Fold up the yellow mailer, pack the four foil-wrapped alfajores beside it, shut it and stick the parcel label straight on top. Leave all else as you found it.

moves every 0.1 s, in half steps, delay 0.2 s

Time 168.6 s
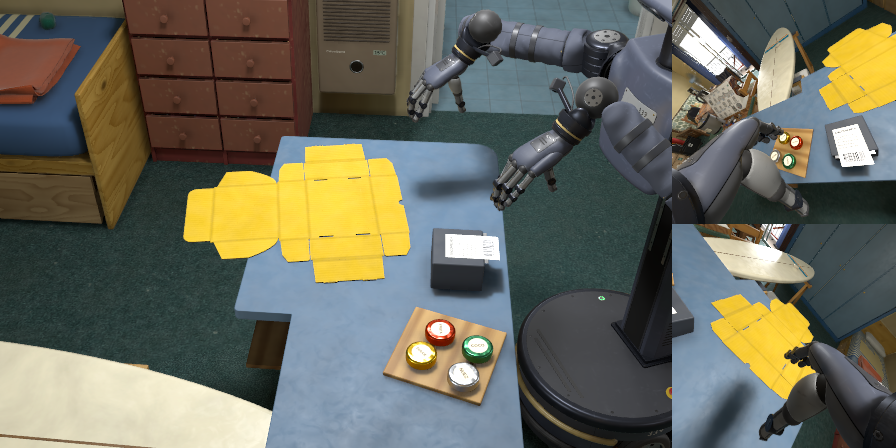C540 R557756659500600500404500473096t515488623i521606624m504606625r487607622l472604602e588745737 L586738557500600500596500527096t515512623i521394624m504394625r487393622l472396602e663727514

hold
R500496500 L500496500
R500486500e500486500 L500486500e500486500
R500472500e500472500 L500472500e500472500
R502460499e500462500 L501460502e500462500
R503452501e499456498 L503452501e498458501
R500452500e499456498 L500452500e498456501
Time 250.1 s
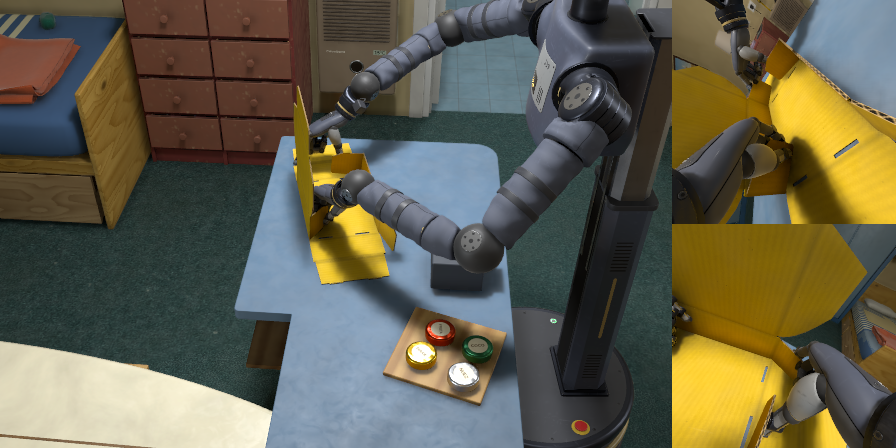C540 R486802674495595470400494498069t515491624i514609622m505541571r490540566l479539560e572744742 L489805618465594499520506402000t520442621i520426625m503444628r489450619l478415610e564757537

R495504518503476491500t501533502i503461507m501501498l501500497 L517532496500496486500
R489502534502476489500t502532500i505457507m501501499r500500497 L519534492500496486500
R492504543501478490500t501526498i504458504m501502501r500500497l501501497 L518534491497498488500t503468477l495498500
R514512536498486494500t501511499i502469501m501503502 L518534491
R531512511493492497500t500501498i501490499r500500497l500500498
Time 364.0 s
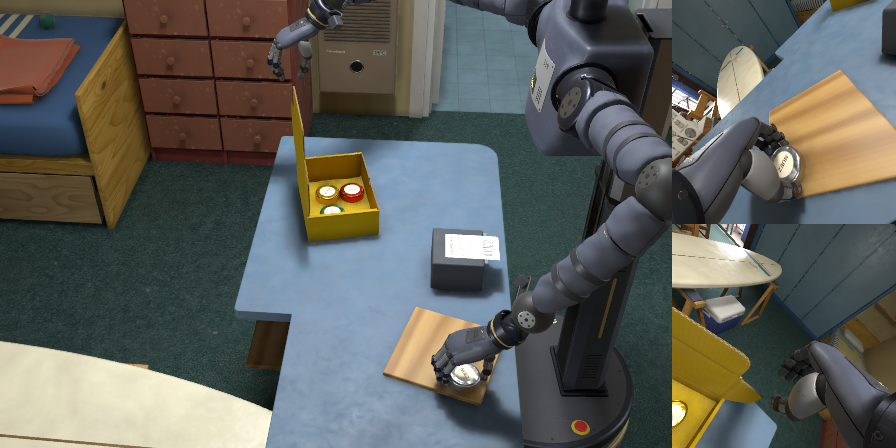C540 R470739676493600499401493486027t515526624i521568625m504568625r488569622l472571609e555706737 L556804503500600500598500480055t515491625i521422626m504419626r488421622l473427609e623690493

L500496500t501488499i500505499
L500472500t500488499i500508500m501506499r500502500l500501500
L500452500t500489499
L501462502
hold
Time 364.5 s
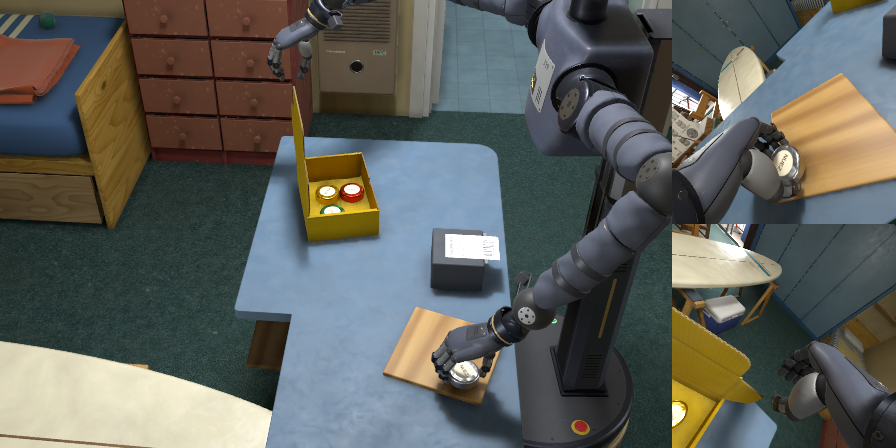C540 R470739676493600499401493486027t515526624i521568625m504568625r488569622l472571609e555706737 L556800502500600500598500480051t515487624i521421625m504420625r488426622l473424609e623687494

hold
hold
hold
hold
L490480525500506500500
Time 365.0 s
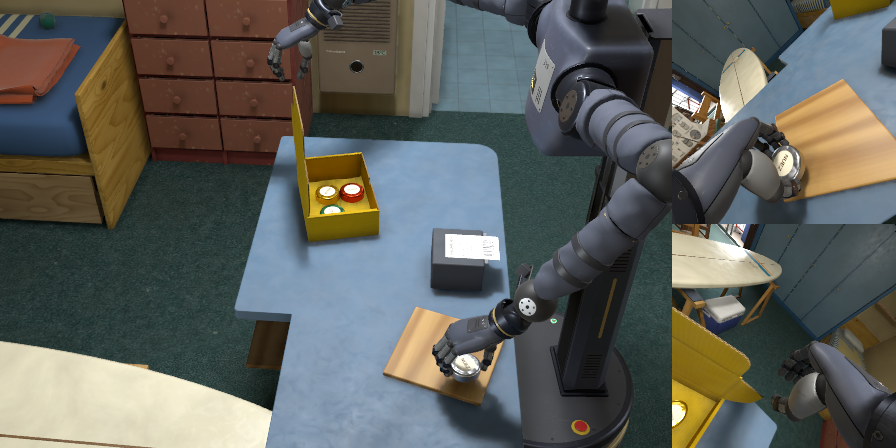C540 R470739676493600499401493486027t515526624i521568625m504568625r488569622l472571609e555706737 L556797502500600500598500480051t515487625i522422626m504420625r488427622l473424609e622682495

L476466551500512500500
L467470574500516500500
L459482591500520500500
L455490596500522500500
L455490596500522500500
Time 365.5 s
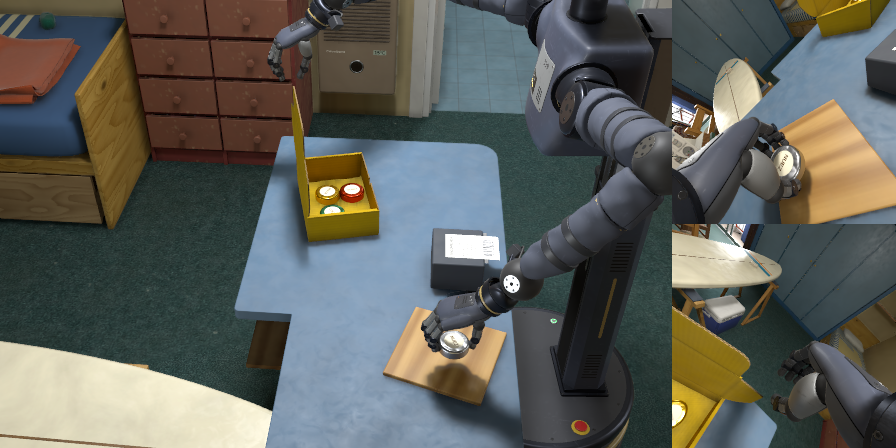C540 R470739677493600499401493486027t515526624i521568625m504568625r488569622l472571609e555706737 L551791515500600500596500470051t515487625i522422626m504420625r488427622l473425609e620679496

L458490597501520502500e472544490
L456488598501520502500e475562488
L453488597500522500500e479592485
L455490596500522500500
L456488593501522502500
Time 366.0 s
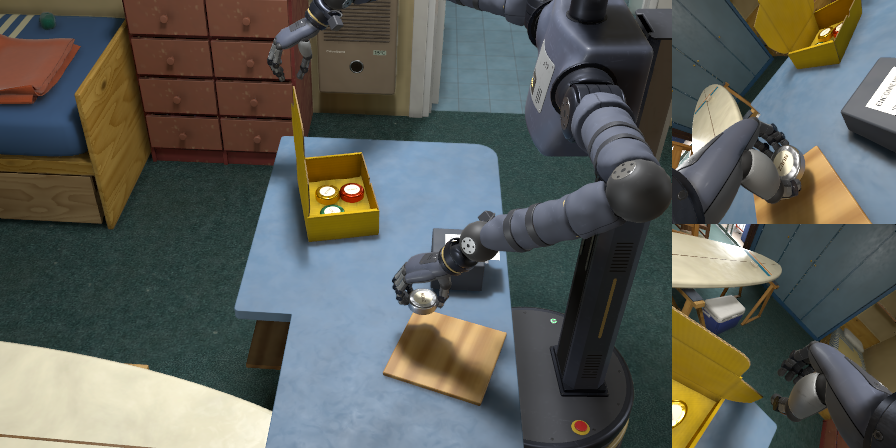C540 R470739677493600499401493486027t515526624i521568625m504568625r488569622l472571609e555706737 L539789541500600500588500452051t515487625i522422626m504420625r488427622l473425609e612690493

L456486593501522502500e479686526
L455488596501520502500e450660544
L455490599501520502500e428626559
L456488600500522500500
L457488599500522500500t502488499m500505499
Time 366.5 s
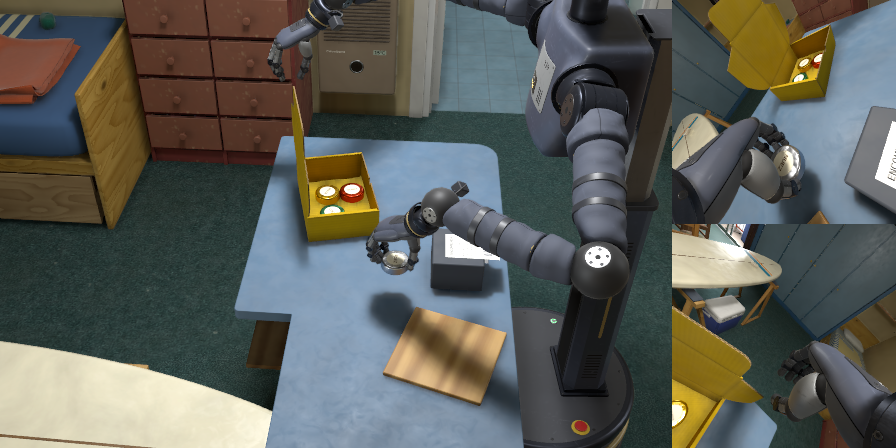C540 R471739676493600499401493486027t515526624i521568625m504568625r488569622l472571609e555706737 L526786567500600500576500435051t515487625i522422626m504420625r488427622l473425609e606733497

L459490598500522500500
L463492598500524500500
L470494601501528502500
L477496603501532502500
L482498605501534502500
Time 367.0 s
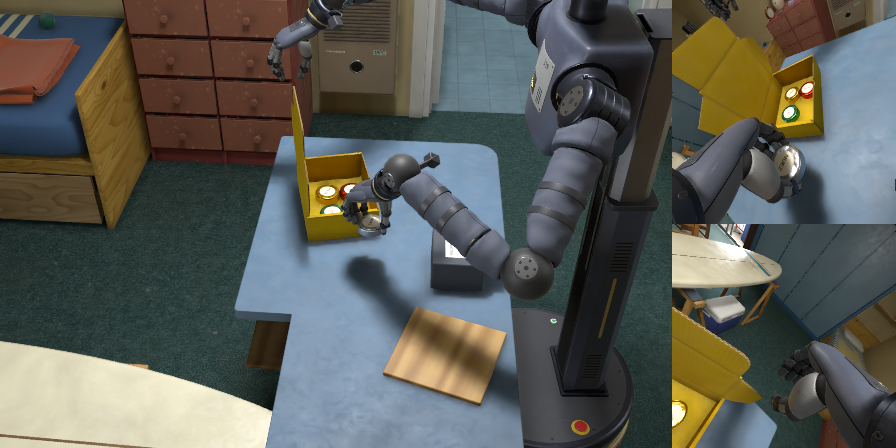C540 R470739676493600499401493486027t515526624i521568625m504568625r488569622l472571609e555706737 L515783595500600500560500420051t516487625i522422626m504420625r488427622l473425609e582753516

L484500604500534500500
L485504601500534500500t500488499
L486510592501530502500
L493536566501522502500
L499564539501512502500
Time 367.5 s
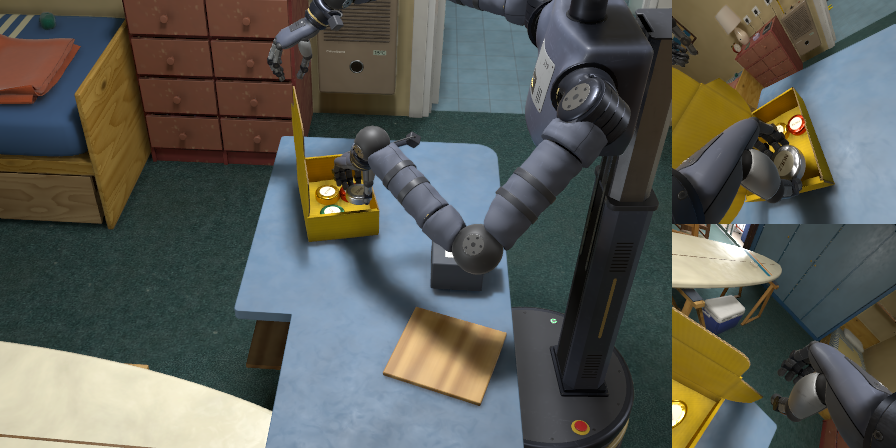C540 R470739676493600499401493486027t515526624i521568625m504568625r488569622l472571609e555706737 L510784623500600500531500405051t516487625i522422626m504420625r488427622l473425609e563757538

L503580515
L504576502
L503560498500500500500
L502540499
L500518500
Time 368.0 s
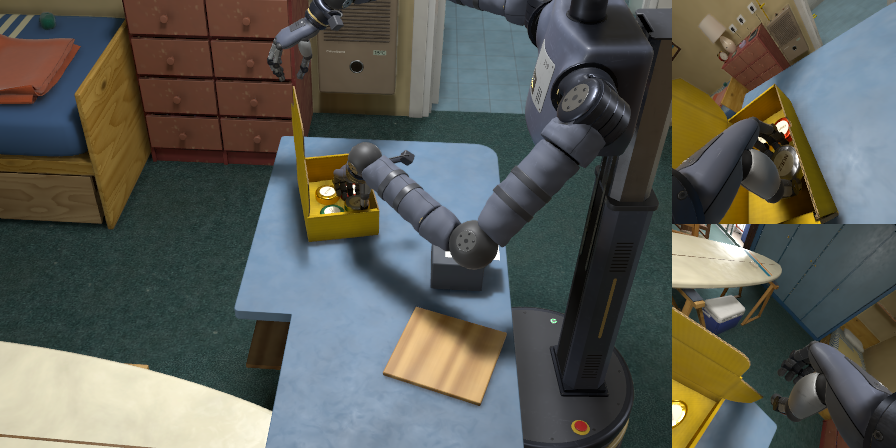C540 R470739676493600499401493486027t515526624i521568625m504568625r488569622l472571609e555706737 L510801630500600500523500403051t516487625i522422626m504420625r488427622l473425609e563762547

L500504500t499488499
hold
hold
hold
R503500472t500503500i500496500m500496500r500496500l500495500 Lt500491499i499505499m500504499
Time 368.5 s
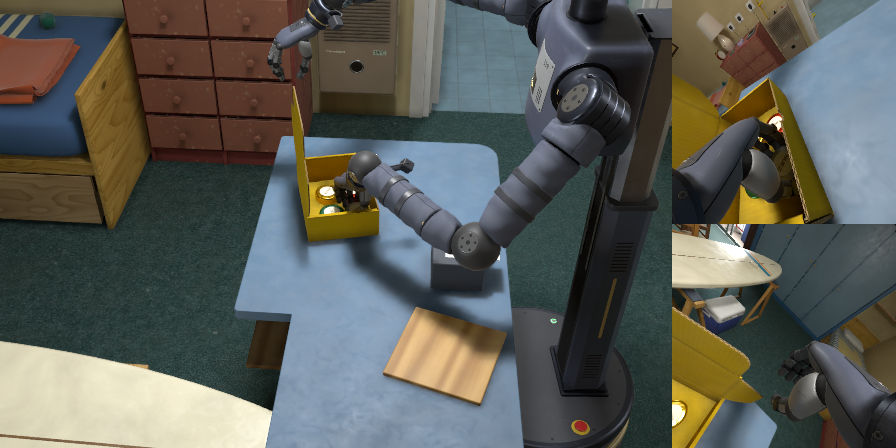C540 R470739676493600499401493486027t515526624i521568625m504568625r488569622l472571609e555706737 L510805630500600500523500403051t515487625i522422626m504420625r488427622l473425609e565764547

R505500442t500504500m500495500r500495500 Lt500497500i500502500m500501500
R508500428i500496500e472494461 Lt500501500i500499500m500499500r500499500l500499500
R510500427t501505499m500499499e474492460 Lt500502500i500498500m500498500r500497500l500497500
R511500429t502515496i500492498m500497499e477490460 Lt500503500i500496500m500497500r500496500l500496500
R511500429t500502500i500498500m500499500 Lt500504500i500496500m500496500r500495500l500495500
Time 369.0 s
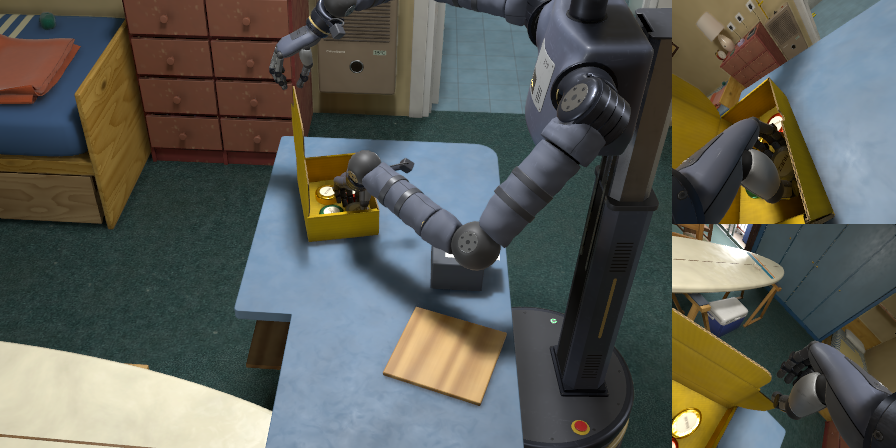C540 R472739665493600499401493486020t515529624i521564625m504564625r488564622l472566609e551706732 L510805630500600500523500403054t515489625i521421626m504419626r488426622l473424609e565764547

R509500430t501509497i500494498m500497499 Lt500505500i500493500m500494500r500487500l501491500
R508498432t499498501i500501500m500501500r500495500l500495500 L500500500m500496500r500489500
R506500458t501513496i499493498m500497499r500494500l500494500 L502506499l500495500
R503500486t503525488i499487495m500493497 L503510501
R501500502t505533481i499481492m500489496 L503514501
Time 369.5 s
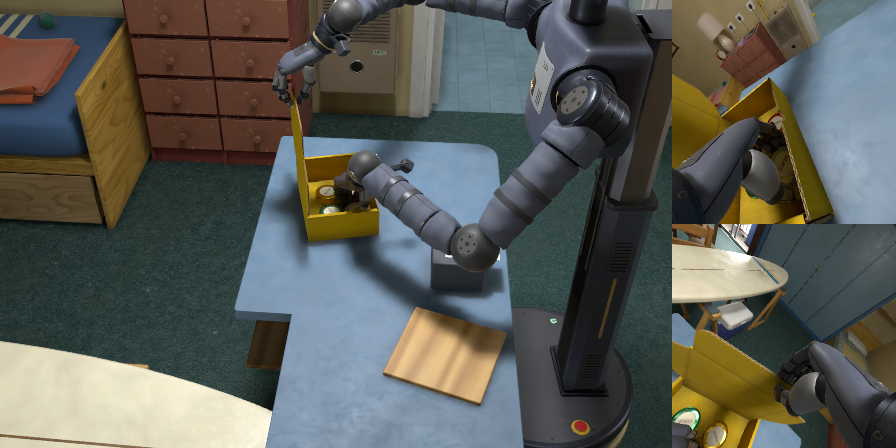C540 R474739646493600499401493486007t516538622i521559624m504562624r488562622l472563610e545704719 L510805630500600500523500403066t515494625i521413626m504413625r488413622l474413609e564765547

Ri499481492r500494497 L503516501l500499500
Ri499480491m501492497r500493497l501498500 L504518499t500499500
Rt505528483i501479490m501491497 L503516501t500499500l500498500
Ri502478490r501495498l500497500 L504520499t501495500i500502500m500501500
R501500497499500503500t504530482i498478490m500491497r501495498l500497499 L503524498t501489500i500504500m500501500
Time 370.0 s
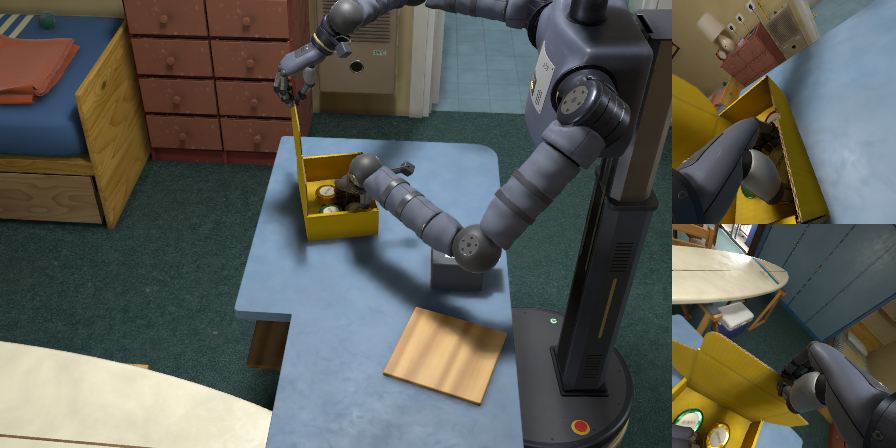C540 R474739646493600499401493486000t516545620i521557624m504558623r487558621l472559610e544704718 L510807631499600500523501403067t515495625i521413626m504414625r488412622l473412609e565765547

R507502500498500516500l500497499 L503526498t501487500i500505500m500501500
R516502502497500528500 Lt501489500i500504500
R518504502494500535500 Lt501491500i500503500
R518506502495500537500 Lt501493500m500499500
R518506502495502537500 Lt501495500i500501500
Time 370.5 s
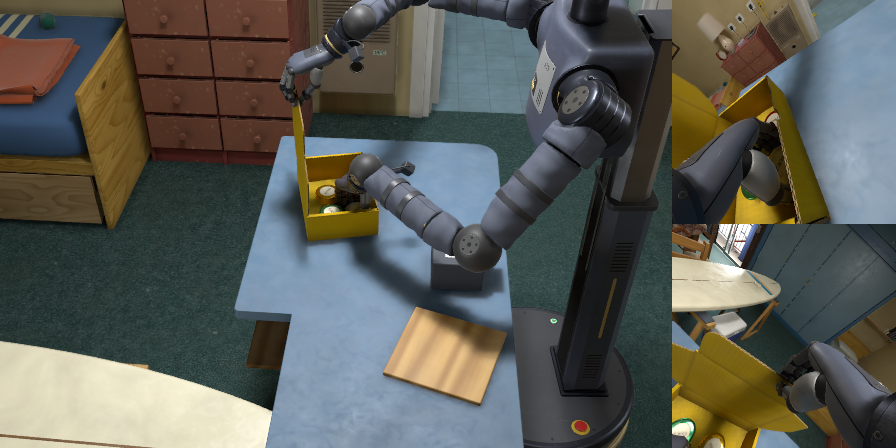C540 R477739646478597497404478486000t515545621i519556624m504556624r488557621l472558609e546706722 L510807631499600500523501403065t514494624i521414625m504415625r488412622l473410609e565765548

R516506502495502537500e517528527 Lt501497500
R516508502495502537500e516530521
R516512502495502537500e515538516 Lt501498500i500501500
R516514502495502537500e515546512 Li500500501
R514516503495502537500i500478489m501491495l501494499e515548509 Lt501499501
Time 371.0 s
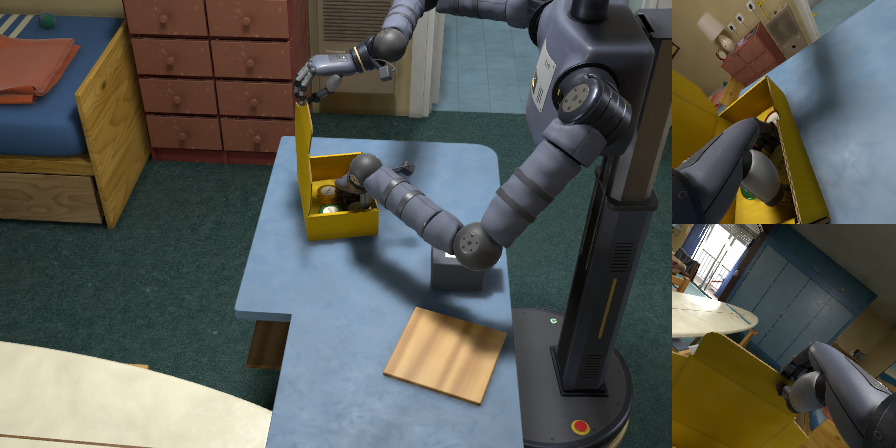C540 R481740647446584492417445488000t515545621i519556624m504557624r488557621l472560610e551714731 L510807631499600500523501403064t514493624i521414625m504415625r488412622l473410609e565765548

R514524503493502538500e517550508 Lm500498501
R517532504493502538500 Li500499500
R518542502495502537500t505529483m500490495l501492498
R516550502495502532500
R507560500495502525500t505530481i498479489 L502526496
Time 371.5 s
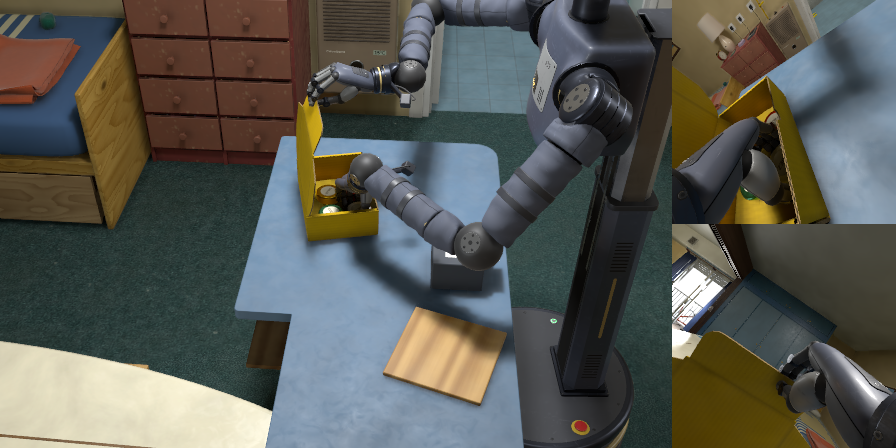C540 R487742647419558488443419491000t516546620i522556625m505557624r488558622l472563611e556726734 L510807631499600501523501403064t514493624i520414626m503413625r488412622l473410609e565765548

R502564499496502517500t504523487i498484493m500492497r500496498l500496499
R499552498501502497500t501509496i499494498m500497499r500499500l500502500e503520491
R497536499502502477500t500501499i501501500m500501500r500502501l500506501e497496499
R497528499504502466500t500500499i501502500m500502500r500504501l500507501e493482504
R496524501507500460500t500500498i501503500m500503500r500505500l500506501
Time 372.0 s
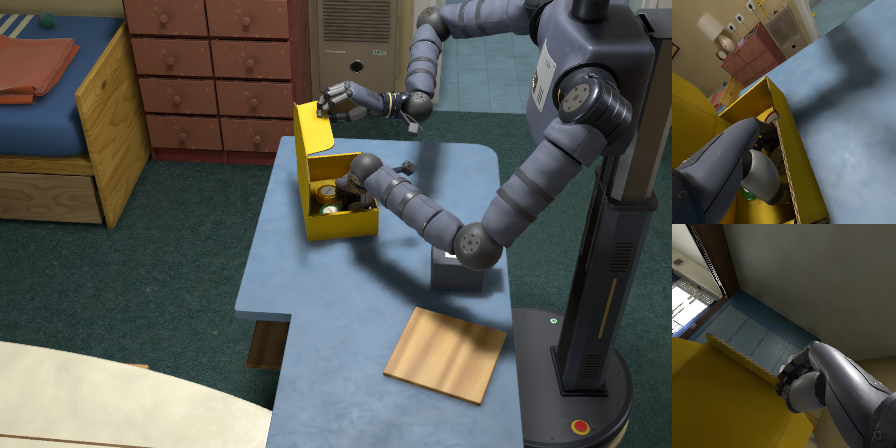C540 R490751648412545487455411493000t515543622i520557625m504558624r488558621l473559609e560737733 L510807631499600500523501403065t514493624i520414625m503414625r488412622l473410609e565765548

R493524500508500457500t500500498i501504500m501503500r500505500l500506500
R492524498506500458500t500492500i500507500m500505500r500506500l500507499
R492524498506500458500t500490501i500506500m500505500l500505499
R489522498508500457500t500489502i499504500m499503500l500502499e481464493
R486520500508500457500t500494502i500503500m500501501e480460491
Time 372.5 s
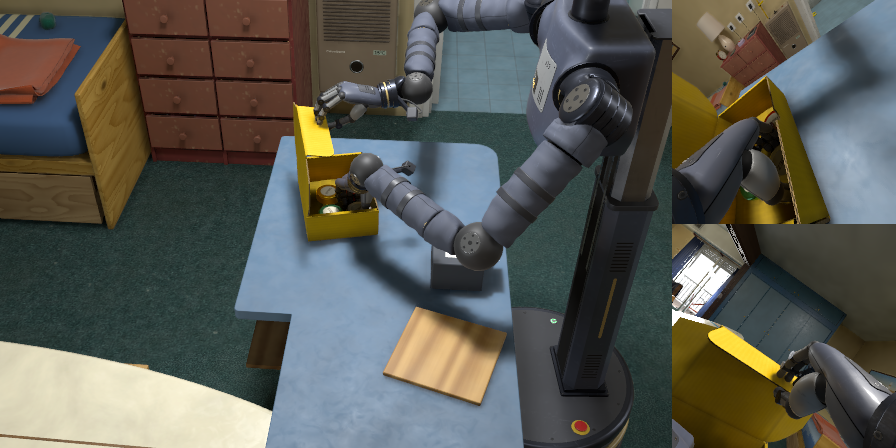C540 R491756648431572490429431490017t515535622i522566625m505567625r488565622l473569610e558732735 L510807631499600500523501403065t514493624i520414625m503413625r488412622l473410609e565765548

R486518500506500458500l500499500e482462490
R483514499505500461500i500498500m500497500
R480512499507500460500
R478512500507500460500i499497501
R480508499505500463500m500499500
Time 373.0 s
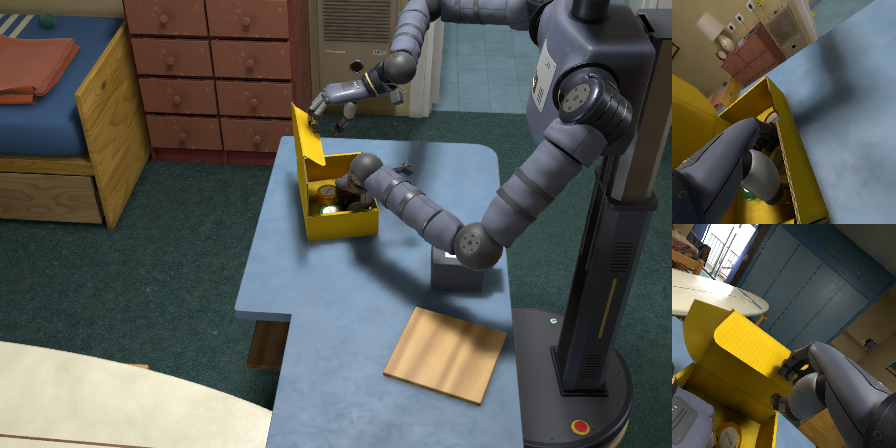C540 R490760648462592494409462487027t515527624i521569625m504568625r488567622l473569609e553722732 L510807631499600500523501403065t514493624i520414625m503413625r488412622l473410609e565765548

R487506499502500477500
hold
R496506501
Ri501501500
R498504501502502499500
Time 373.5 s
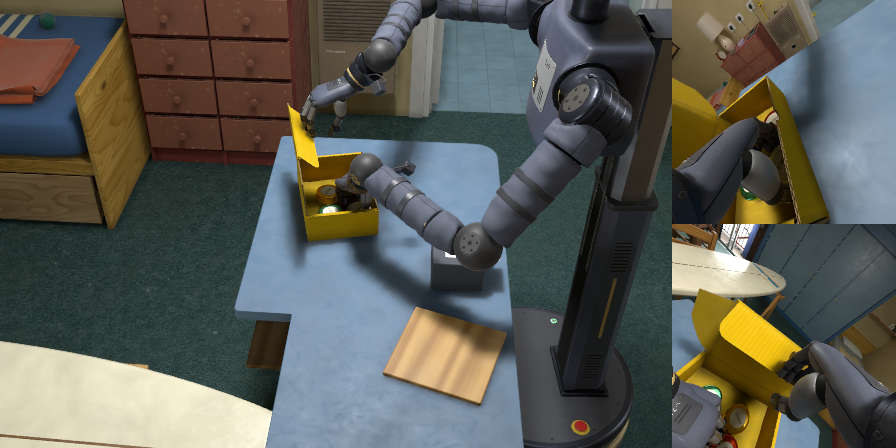C540 R489761647482598497403482486024t515527624i520566626m504566625r488567622l473569609e550717728 L510807631499600500523501403065t514493624i520414625m503413625r488412622l473410609e565765548

R514500503501502497500
R531494504499502496500
R539490508501502494500
R535488510501502494500e507486514 L502520496
R521492517494500494500e515492523 L499492496499502498500
R506498527488500493500i500499499e525500534 L497458495
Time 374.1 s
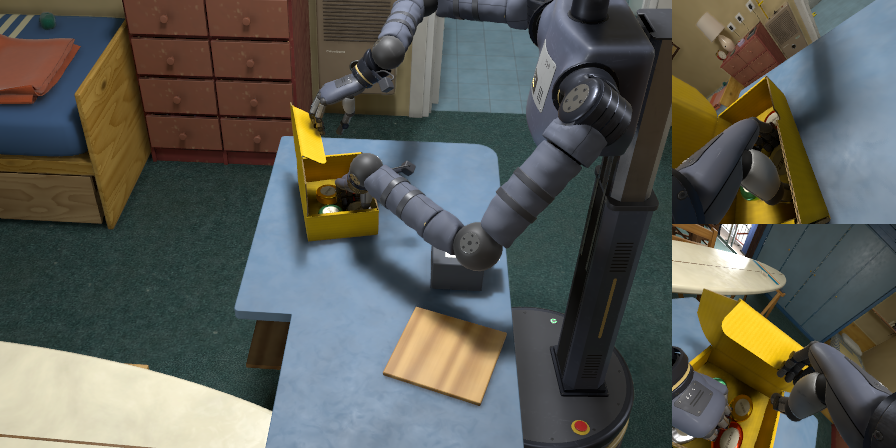C540 R495759649485599498402484487025t515527624i521567626m504566625r488567622l473569609e551717730 L510807631499600500523501403065t514493624i520414625m504413625r488412622l473410609e565765548

R497500533486498493500i500499500e530502538 L494422499502502499500t500501500
R499498534486498493500e532498541 L499410498t500497500i500504500m500504500r500504500l500503500
R500500533483500492500 L500416486500494500500t500489500i500511500m500512500r500511500l500511500
R499500532483500492500 L501432466500486500500i500511500m500512500r500511500l500511500
R497500533486500493500m499501501 L502456441500476500500t500490500i500512500m500512500r500512500l499510500
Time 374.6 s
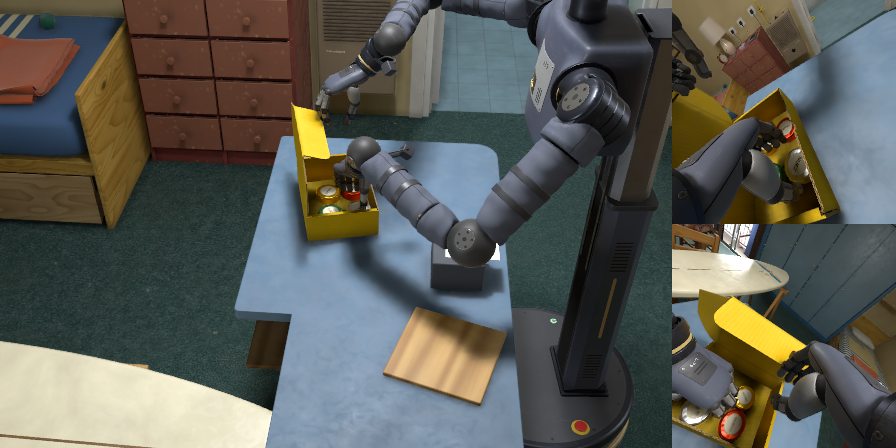C540 R498758655490599488401489488024t515527624i521566626m504566625r488567622l473569609e557715739 L510793630500600500522500402064t515492625i521414626m504413626r488413622l473411609e561760546

R499498532486498493500 L503476424500468500500t500491500i500512500m500512500r500513500l499511500
R501498531486498493500 L505484416500464500500t500490500i500506500m500506500r500508500l500510500
R499498532484498494500 L505484413500464500500t500496500i500506500m500506500r500506499l500504500
R497498533484500494500m501499499 L506484417501464497500t500495500l500502500
R497498533486500493500 L502484422502464496500t500497499i500504499m500503499r500502500l500501500
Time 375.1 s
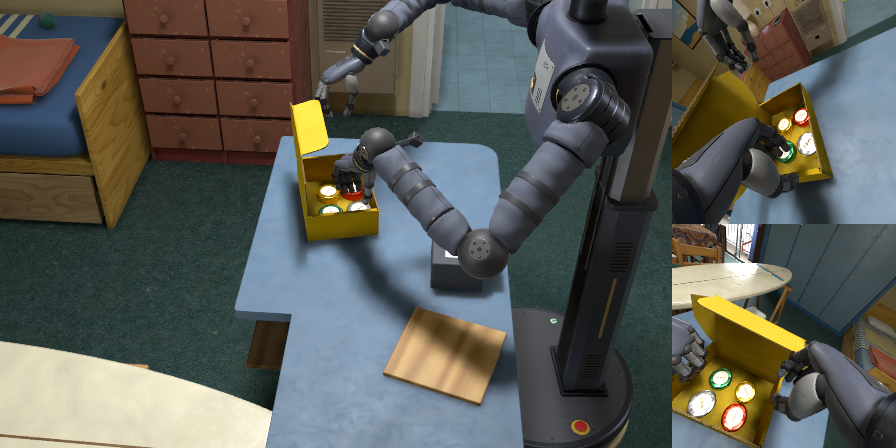C540 R498757663498597474401494488025t515527624i521566626m503567626r488567622l473569609e566716748 L510781614499600500545500411030t515477625i521432626m504432626r488431622l472430609e567757532

R496498534487500494500 L495482437504466495500t501491498i500505499m500503499
R493500533485498495500 L487478451510468493500t500499500i501500500m501500500
R488500536485498495500 L483474463513470491500m500499500
R485498536485500495500 L480474473515470490500
R481496536486500497500 L476472478517470489500i500499500
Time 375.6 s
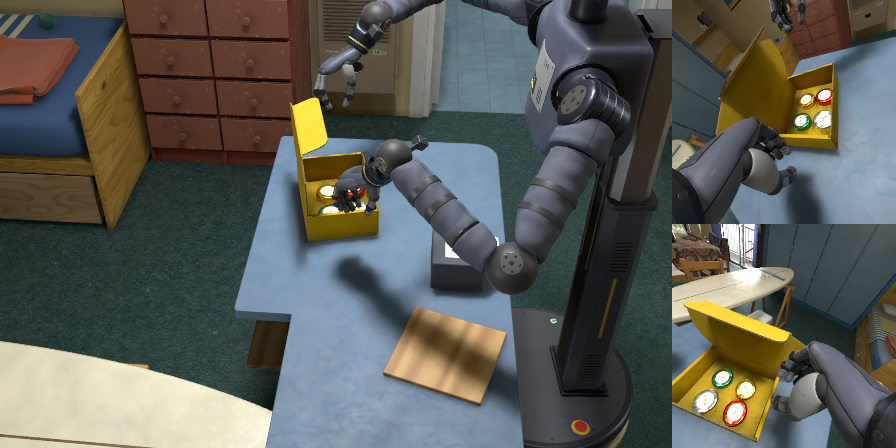C540 R497757672503592461401498488024t515527624i521566626m504566625r488567622l473569609e574717754 L510776595502600505571502430018t516469624i521437625m504436625r488434622l472432609e577754520

R477498539487500499500 L477472479518472488500
R473496539487500499500 L477472479518472488500
R473496539486500497500 L475472480518470491500
R473498539486500497500e500500500 L475472483518470491500
R471498536487500499500i500499499m500501500r500499500l499499500 L475474483520472490500
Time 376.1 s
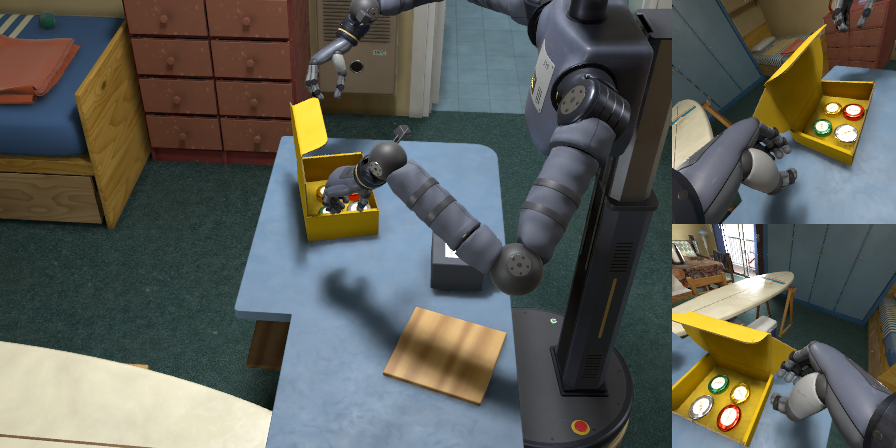C540 R491755682506586449401499487024t515527624i521566626m504566625r488567622l473569609e578717757 L504768589509597523588503453022t515472625i521435625m504434625r488434622l472432609e578752518

R468496528490500499500t500504499i500497499m500499500 L472474487521472491500
R467498519492500498500t500502500i500499500l500499500 L469476489521472491500
R462498511492500498500t500506499i500497500 L464480492522472493500
R459500503492502495500t501513497i499493498m500497499 L461482495523472495500
R456500495493502497500t500499500i500501500m500500501 L460484500521472496500
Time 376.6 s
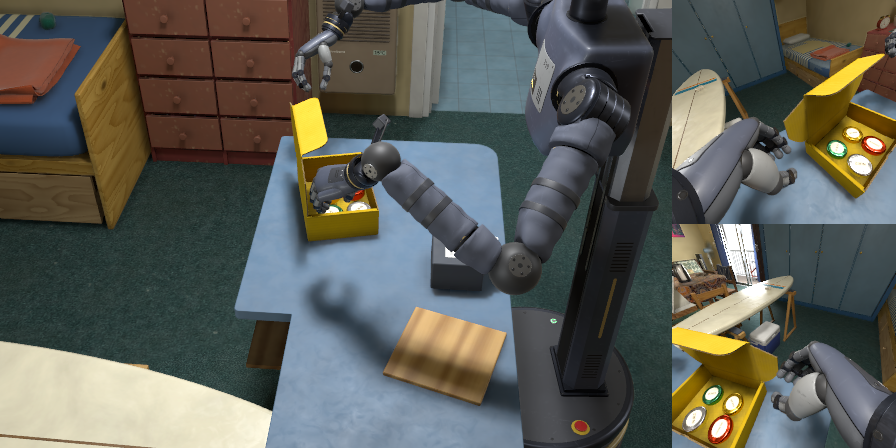C540 R483754690508579440401500487021t515529624i521564625m504566625r488566622l472568609e576719755 L497761586508590543598501479022t515472625i521435625m504434625r488434622l472432609e577753519

R454498492494500499500 L456482502521472496500
R456500491495500496500t499492502 L456484502524472496500
R458500491495500496500m500501500 L459486503522474497500
R474500493 L475492502513484498500
hold
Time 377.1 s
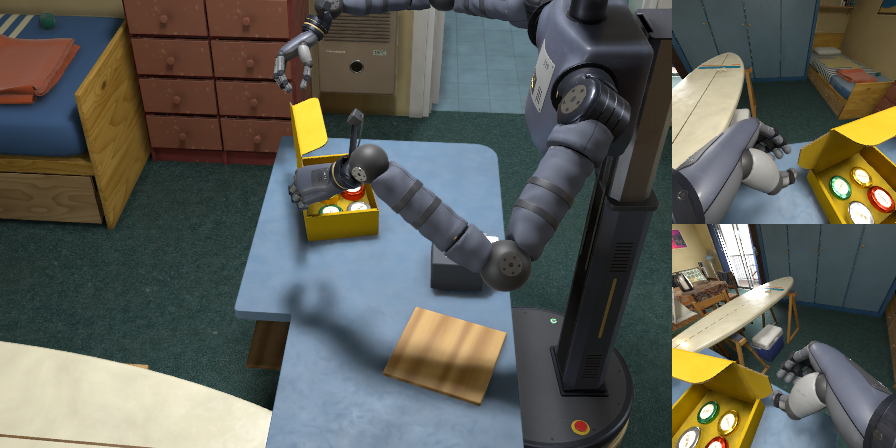C540 R471754689510575435401503487020t515530624i521564625m504565626r488566622l473568609e567722747 L485755586498578563600498506022t515472625i521435625m504434625r488434622l472432609e574755524

hold
L503498501
R500498500
hold
R497500499
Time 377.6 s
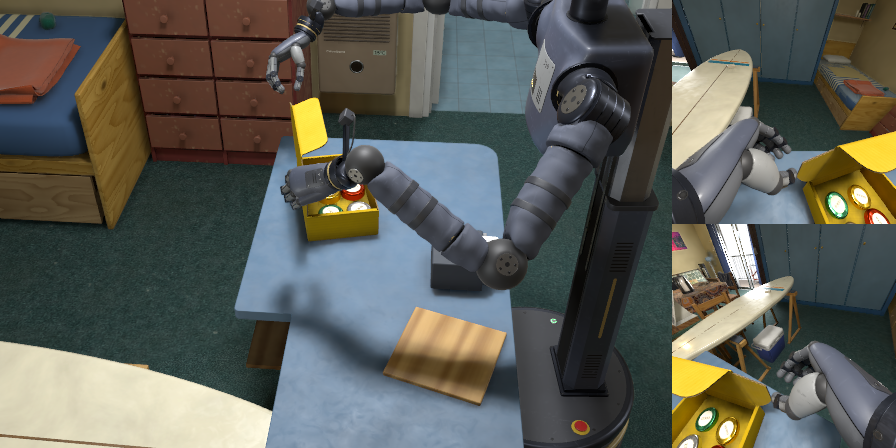C540 R468754688511574434401503487022t515528624i521565625m504566626r488566622l473568609e564722744 L481754587494574567599497513022t515472625i521435625m504434625r488434622l472432609e573756526

R498500501 L498500501
R498498501
L500500500
hold
hold
